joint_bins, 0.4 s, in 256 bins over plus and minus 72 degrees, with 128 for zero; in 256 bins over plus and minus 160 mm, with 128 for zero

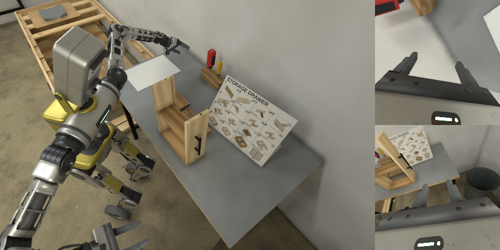R joints -7 76 38 105 -61 70 147, 431 -369 320, 62 64 -46, 72 -70 0, 45. L joints 57 120 -97 74 0 21 -20, 218 797 145, 70 42 -58, -70 25 -67, 95. Torso joints 368. Base. Camera 596 -438 1001, -16 58 -80, 96 27 0

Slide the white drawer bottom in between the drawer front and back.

128 128 128 128 128 128 128 104 99 116 135 101 105 155 120 219 128 128 128 128
